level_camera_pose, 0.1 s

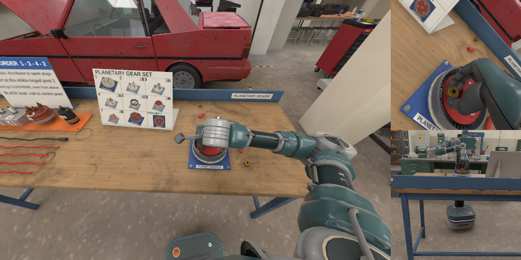R 25 464 331, 0 100 0, -15 0 99, 19, tips 13 29 124, 24 62 125, 6 63 125, -10 42 56, -22 41 51. Base. Head -9 48. Camera 1391, 0 74 67, 100 0 0
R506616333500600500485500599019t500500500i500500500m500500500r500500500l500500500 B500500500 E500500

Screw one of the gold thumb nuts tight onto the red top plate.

R506616333500600500474500597021t499499500i500501500m500502500r499500500l501499501
